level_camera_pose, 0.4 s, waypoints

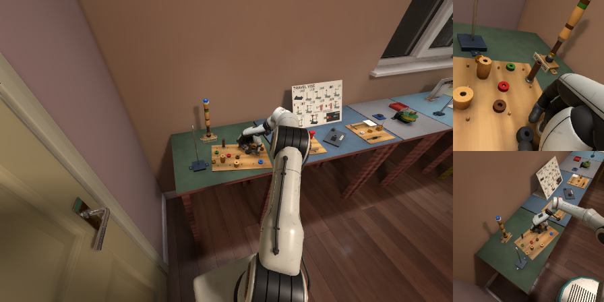R 128 716 781, -10 98 -16, -84 0 55, 19, tips 24 38 155, 24 94 156, 9 62 105, -14 57 94, -30 56 85. Camera 738, 0 67 74, 100 0 0
R532679445490598484416500555019t500500500i500500500m500500500r500500500l500500500

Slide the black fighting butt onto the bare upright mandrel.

R532681445490598484416501555018i499500500m500500501l500499500
